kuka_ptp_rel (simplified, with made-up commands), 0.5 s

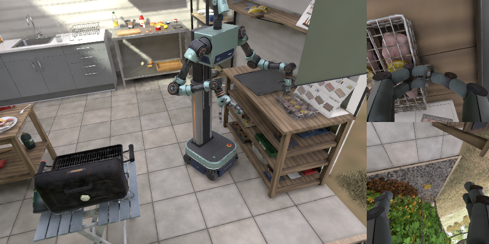R joints -19 33 136 19 -78 -33, 429 -299 961, 57 0 -82, 46 83 32, 126, tips 0 -75 146, 12 74 147, -12 74 147. L joints 11 29 86 29 -97 -46, 470 417 845, 0 0 -100, -71 70 0, 5, tips 0 13 129, 12 -7 130, -12 -9 130. Torso joints 784. Base. Camera 1194 -1398 1870, -61 54 -58, 69 72 -6

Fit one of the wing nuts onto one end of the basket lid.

R: PTP_REL {A1 0.09, A2 -0.14, A3 -0.07, A4 -0.03, A5 -0.08, A6 -0.14}
L: PTP_REL {A1 0.60, A2 -0.19, A3 -0.81, A4 -0.02, A5 -0.07, A6 -58.34}
L: GRIP(0.0)
